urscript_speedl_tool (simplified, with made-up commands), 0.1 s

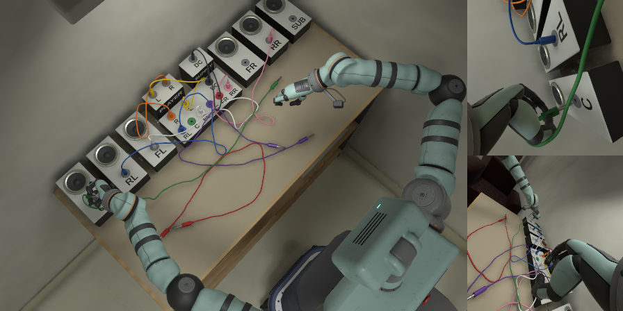R 147 1189 583, -25 97 -3, -96 -26 -13, 12, tips 14 22 91, 14 56 91, 5 37 62. L -438 1303 334, -79 57 -20, 25 0 -97, 3, tips 15 -27 91, 15 -48 93, 5 -38 52. Base. Camera 1421, 0 94 34, 100 0 0

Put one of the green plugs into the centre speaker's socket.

right: speedl(in_tool([0.000, 0.000, 0.000, 0.00, 0.00, 0.00]), a=5)
right: rq_move(217)
right: set_thumb([0.000, 0.000, 0.000])
right: set_index([0.000, 0.000, 0.000])
right: set_middle([0.000, 0.000, 0.000])
left: speedl(in_tool([0.007, -0.004, 0.003, 0.02, -0.13, -0.02]), a=5)
left: rq_move(255)
left: set_thumb([0.000, 0.000, 0.000])
left: set_index([0.000, 0.000, 0.000])
left: set_middle([0.000, 0.000, 0.000])
set_base([0.000, 0.000, 0.00])
